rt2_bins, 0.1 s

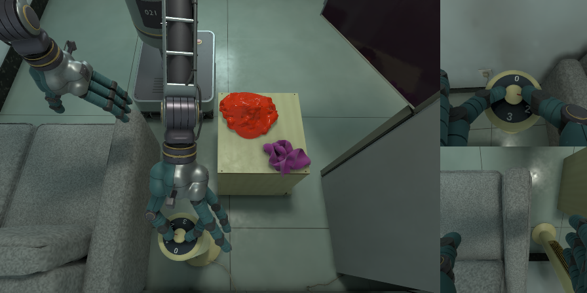R 724 -145 842, 0 0 -100, 0 100 0, 202, tips 0 -119 232, 37 116 235, 0 116 235, -37 116 235. L 1134 190 835, 72 -6 -69, -6 -100 2, 28, tips 0 29 232, 37 -135 229, 0 -27 234, -37 -136 226. Camera 1173 301 1550, -39 0 -92, 0 100 1

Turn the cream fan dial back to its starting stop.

0 128 128 128 128 128 128 0 128 128 128 128 128 128 128 128 128 128 128 128 128 127 128 128 128 142 239 128 128 128 128 128 128 128 128 128 128 130 129
